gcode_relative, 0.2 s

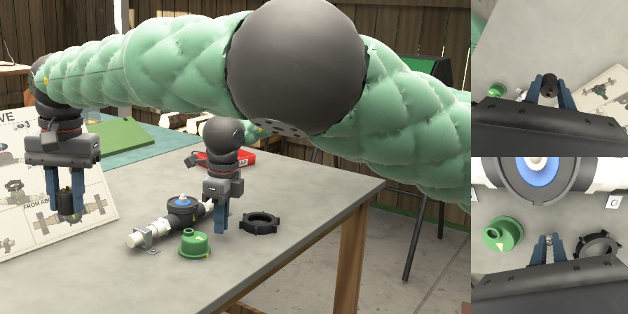R 679 281 31, 0 0 -100, 30 -95 0, 13. L 750 615 167, 0 0 -100, 85 52 0, 30. Camera 37 1082 511, 58 -76 -30, -79 -61 3

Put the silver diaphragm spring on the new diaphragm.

T1 G91 G1 X0.3 Y0.6 Z36.3 A0.0 B0.0 C0.0 S0.0
T2 G91 G1 X0.0 Y0.0 Z0.0 A0.0 B0.0 C0.0 S16.1
